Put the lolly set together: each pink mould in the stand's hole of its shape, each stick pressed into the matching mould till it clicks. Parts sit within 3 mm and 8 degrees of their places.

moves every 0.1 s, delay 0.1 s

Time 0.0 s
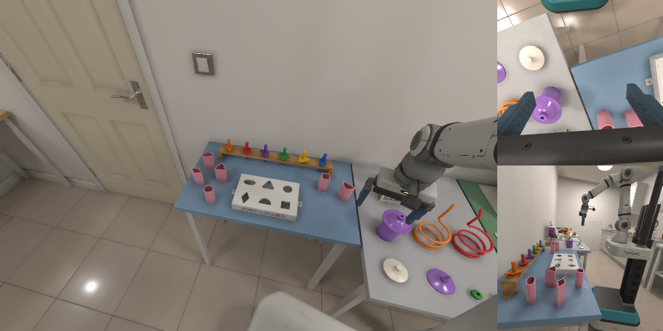C546 R587621329500600500411500545110e554511260 E527547

hold
B500500503
B500500511
B500500524
R499500500 B500500538
B500500552
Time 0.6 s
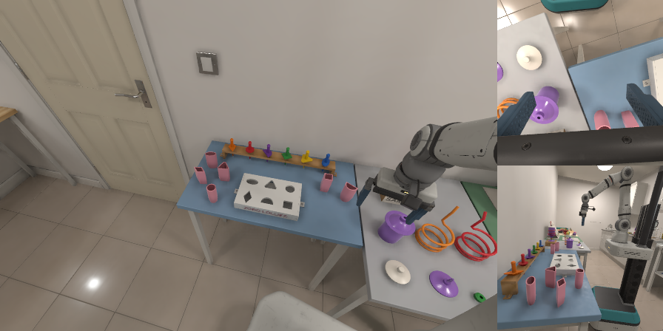C546 R587621329500600500411500545110e554511260 E527547

B501501566
B501501577
R499500500 B501501588
B501501598
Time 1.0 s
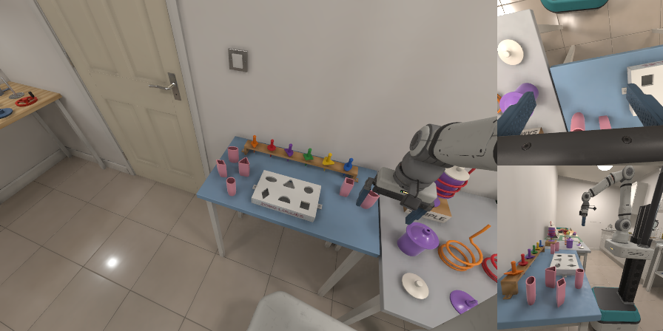C546 R587621329500600500411500545110e555511260 E527547

B501502607
B501503612
R499500501500499500500 B501504614
B501505615
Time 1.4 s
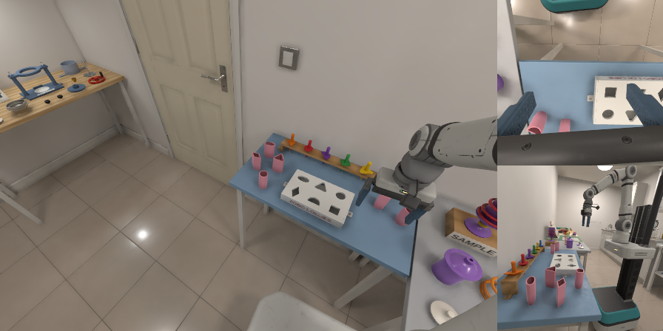C546 R587621329500600500411500545110e555511259 E527547

B501506612
B499506606
B499506601
B501510589
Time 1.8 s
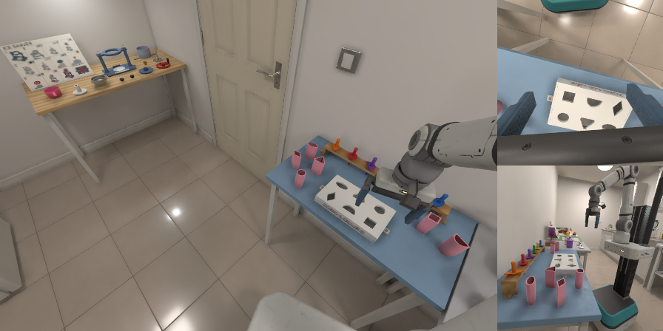C545 R587621330500600500410500544110e554511261 E527547

B500510576
B498508565
R502498496 B500510553
R500501502500501500500 B501511540
